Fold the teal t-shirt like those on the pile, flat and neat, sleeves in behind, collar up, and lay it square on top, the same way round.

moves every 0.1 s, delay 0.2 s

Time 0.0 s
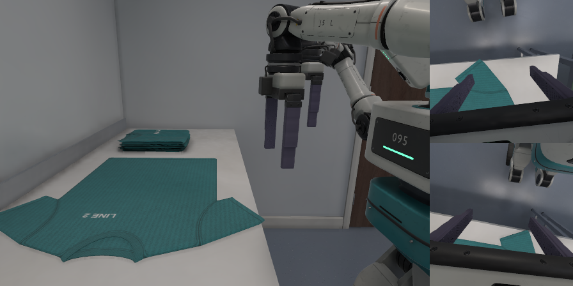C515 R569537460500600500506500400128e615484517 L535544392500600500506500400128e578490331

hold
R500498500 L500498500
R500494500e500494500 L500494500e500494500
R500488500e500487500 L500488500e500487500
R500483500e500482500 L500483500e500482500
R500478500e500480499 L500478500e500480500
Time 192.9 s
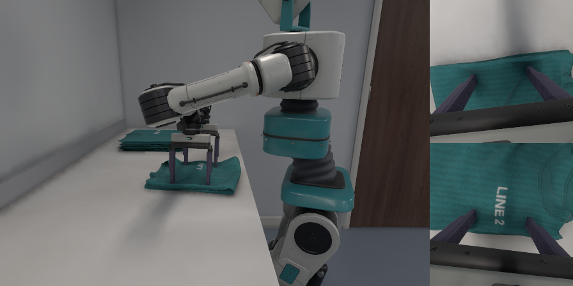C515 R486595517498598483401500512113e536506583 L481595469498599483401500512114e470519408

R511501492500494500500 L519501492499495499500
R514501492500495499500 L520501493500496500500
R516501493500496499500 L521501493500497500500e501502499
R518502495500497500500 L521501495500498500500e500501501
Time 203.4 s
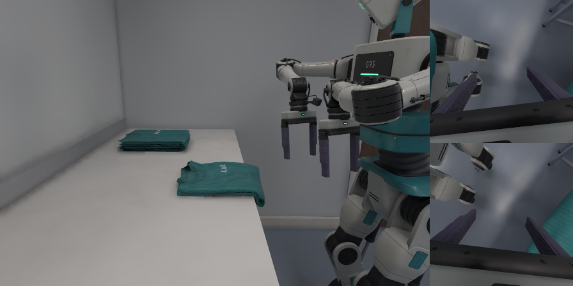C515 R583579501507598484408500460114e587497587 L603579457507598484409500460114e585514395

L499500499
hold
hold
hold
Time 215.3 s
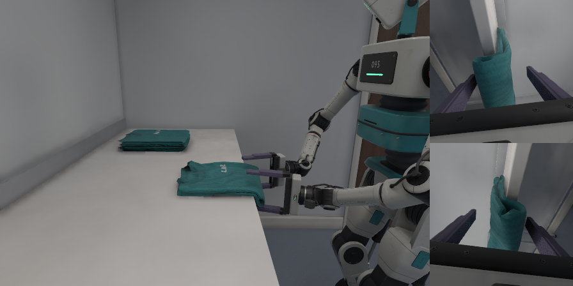C515 R528598506403500474500600500114e627560579 L528598469404500527500400499114e623559393

R499500500 L499500500
hold
hold
L500499500500500500497
R500499500500500500493 L501498500500500500493
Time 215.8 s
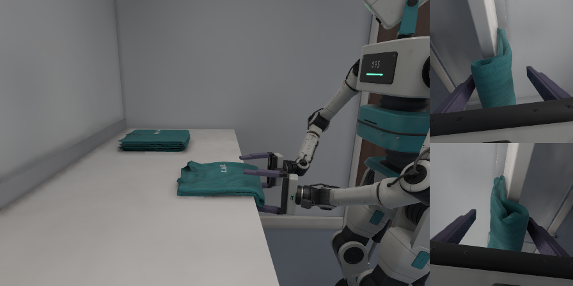C515 R526597506403500474500600500114e627560578 L526597469404500527500400500114e622559394

R501497500 L501497500
R502496500500500500489 L501496500500500500495
R503496500 L502496500
R503496500500500500486 L504497499500500500497
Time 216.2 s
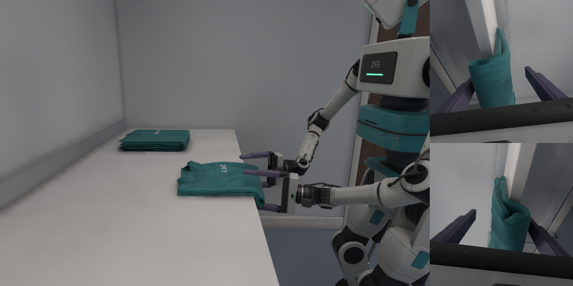C515 R526596506403500474500600500114e627559578 L526596469404500526500400500102e622559394

R505497500 L506497499
R508498500500500501497 L508497500500500500497
R510498501 L510498500e501499496
R510498500500500500497 L510499500500500500497
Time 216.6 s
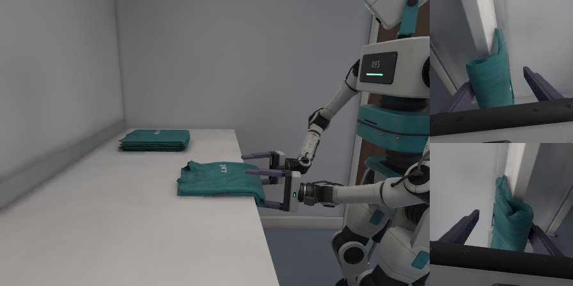C515 R528595506403500474500600500096e628559580 L528595469404500527500400500096e623559392

R510499500 L510499500
R510499500500500500496 L510498500500500500497
R510498500 L510498500
R509498500500500500494e501498504 L509498500500500501494
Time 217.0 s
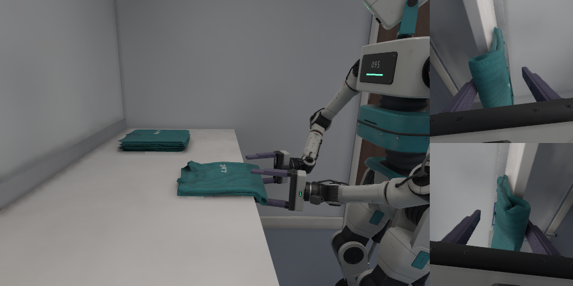C515 R532594506403500474500600500094e630559582 L532594469404500527499400500093e624559390

R506498500 L506498500
R503496499500500500491 L504497500500500500491
R502495500 L502496500
R501495501500500500493 L501495500500500500493
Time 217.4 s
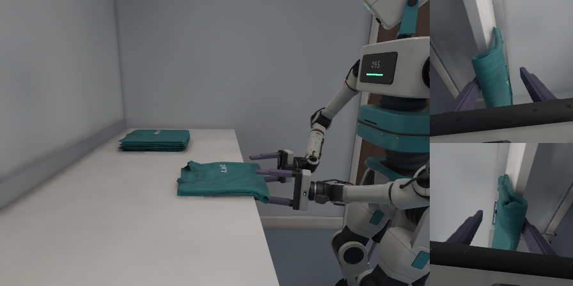C515 R536593506403500474500600500075e631559583 L536593469404500527500400500076e626559389

R501495500 L500495500
R500495500500500501496 L500495500500500500495
R500495500 L500495500
R500495500 L500495500
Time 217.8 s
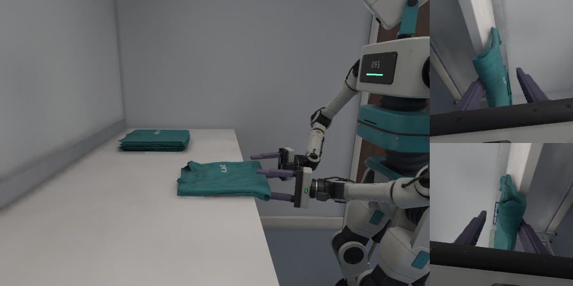C515 R537591506403500474500600500064e632558584 L537591469404500527500400500063e626558388

L500496500
R500498500 L500498500
hold
R499499500500500500497
